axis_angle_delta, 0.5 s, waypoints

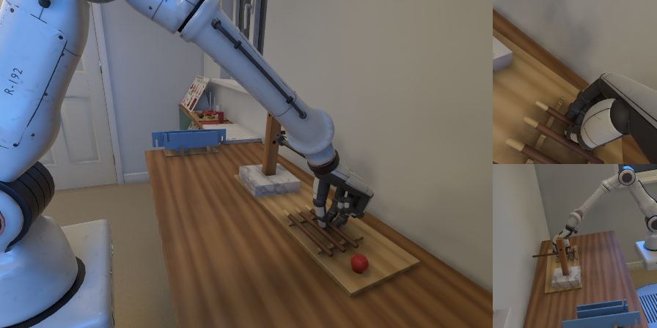R 693 -61 34, 0 0 -100, 100 -2 0, 8, tips 21 51 177, 34 80 178, 9 81 178, -14 58 86, -30 58 77. Base. Camera 230 -439 404, 44 81 -38, 89 -45 6

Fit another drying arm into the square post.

position: 0.8 1.6 6.6; rotation: -0.47 -0.09 0.88 7.1; gripper: 0.0; thumb: 0.1 1.1 -0.4; index: -0.1 -0.6 -0.2; middle: 0.0 -0.4 -0.1; ring: -0.1 0.2 -0.6; little: 0.0 0.1 -0.4
base: 0.0 0.0 0.0
